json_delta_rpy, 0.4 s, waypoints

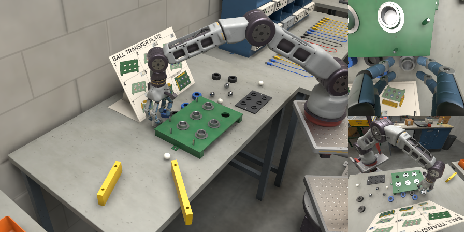R 1015 108 61, -1 0 -100, 60 80 -1, 47, tips 18 -32 147, 18 31 146, -18 32 147, -18 -32 146. Base. Camera 925 1269 892, 2 -81 -58, -100 -3 1

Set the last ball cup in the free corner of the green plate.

{"arm": {"position": {"x": 6.9, "y": -0.4, "z": -8.6}, "rotation": {"roll": 0.0, "pitch": -0.4, "yaw": 0.0}, "grip": 0.38, "index": {"index_x": 0.0, "index_y": 0.7, "index_z": 0.3}, "middle": {"middle_x": 0.0, "middle_y": 0.5, "middle_z": 0.0}, "ring": {"ring_x": 0.0, "ring_y": 0.3, "ring_z": 0.0}}, "base": {"forward": 0.1, "left": 0.1, "turn_left": 0.0}}
